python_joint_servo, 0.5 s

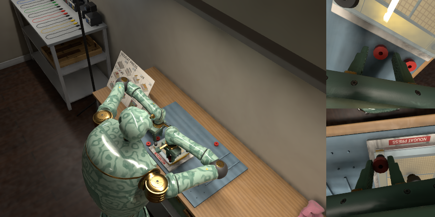R joints 95 20 -88 127 125 -114 -43, 321 -37 964, 0 1 -100, -13 99 1, 28. L joints 101 45 -107 127 109 -92 34, 382 172 900, 0 0 -100, -97 -26 0, 48. Torso joints 299. Base. Camera -317 -775 2354, 43 55 -71, 80 -59 2
right.servo_j([1.652, 0.350, -1.528, 2.224, 2.177, -1.984, -0.745])
right.gripper.move(0.028)
left.servo_j([1.761, 0.790, -1.865, 2.211, 1.906, -1.605, 0.601])
left.gripper.move(0.048)
torso.move(0.299)
base.move(0.000, 0.000, 0.000)

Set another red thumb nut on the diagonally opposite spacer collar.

right.servo_j([1.636, 0.348, -1.536, 2.220, 2.156, -1.980, -0.749])
right.gripper.move(0.018)
left.servo_j([1.716, 0.786, -1.875, 2.193, 1.848, -1.581, 0.589])
